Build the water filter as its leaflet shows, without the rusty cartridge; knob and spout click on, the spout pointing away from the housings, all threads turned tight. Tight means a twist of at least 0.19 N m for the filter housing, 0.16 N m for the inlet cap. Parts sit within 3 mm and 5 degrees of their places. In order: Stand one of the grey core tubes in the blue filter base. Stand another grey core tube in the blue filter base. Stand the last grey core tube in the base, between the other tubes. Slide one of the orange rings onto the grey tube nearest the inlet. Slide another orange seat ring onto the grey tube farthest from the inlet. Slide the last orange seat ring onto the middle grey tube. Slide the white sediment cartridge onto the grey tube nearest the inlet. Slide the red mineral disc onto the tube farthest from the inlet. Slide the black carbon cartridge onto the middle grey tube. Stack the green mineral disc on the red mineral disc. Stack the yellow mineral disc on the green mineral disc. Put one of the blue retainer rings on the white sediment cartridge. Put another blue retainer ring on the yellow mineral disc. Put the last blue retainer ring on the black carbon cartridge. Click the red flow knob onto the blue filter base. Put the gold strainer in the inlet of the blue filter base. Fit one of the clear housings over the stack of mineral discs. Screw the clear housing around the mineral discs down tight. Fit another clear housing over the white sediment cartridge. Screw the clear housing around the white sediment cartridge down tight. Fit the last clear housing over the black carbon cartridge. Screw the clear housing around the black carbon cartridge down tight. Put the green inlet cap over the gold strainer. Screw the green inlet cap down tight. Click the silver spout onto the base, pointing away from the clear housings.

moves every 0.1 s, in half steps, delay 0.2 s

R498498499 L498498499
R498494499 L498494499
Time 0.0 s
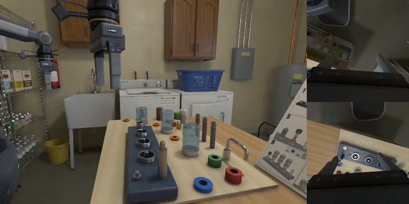C510 R472507347500600500446500584110e428442283 L369517448500600500446500584110e317442393

R499480497e500482500 L499480497e500482500
R499462497e500464500 L499462497e500464500
R499448497e498452499 L499448497e500454500
R498448499e500456500 L498448499e498456499
R498450499e500456500 L498450499e500458500
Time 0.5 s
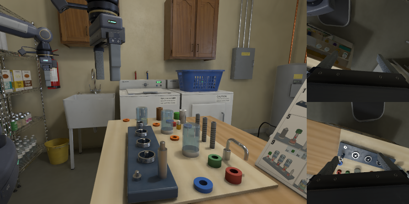C510 R472500347500600500446500584110e428436283 L369511448500600500446500584110e317437392

R499454497e500456500 L498454499e500456500
R499464497e500456500 L499464497e502456501
R499480497e500466500 L499480497e502466501
hold
hold
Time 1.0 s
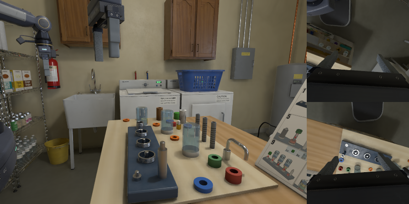C510 R472490347500600500446500584110e428427283 L369501448500600500446500584110e317427392

R498498499
hold
hold
B503503496
B511511488
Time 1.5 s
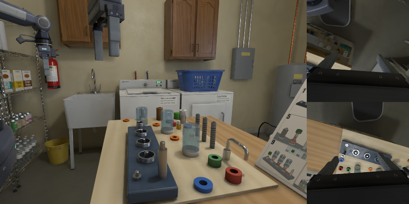C510 R472490347500600500446500584110e428425283 L369501448500600500446500584110e317426393

B521521478
B530530469
B537537461
B543542455
B546543453
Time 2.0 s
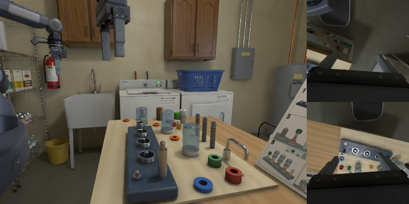C510 R476490354500600500454500589110e428425293 L383500463500600500454500589110e326426413

B546544452
B542541455
B537536461
B531530468
B520520479
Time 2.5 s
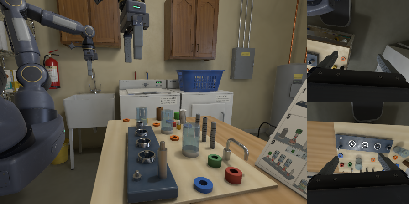C510 R487490365500600500469500595110e429425313 L413501488500600500469500595110e349426447

B511511488
hold
hold
hold
hold
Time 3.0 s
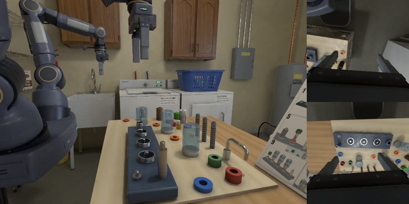C510 R490490367500600500473500596110e430425318 L421500493500600500473500596110e355426455

hold
hold
hold
E503500
E515498
E528495
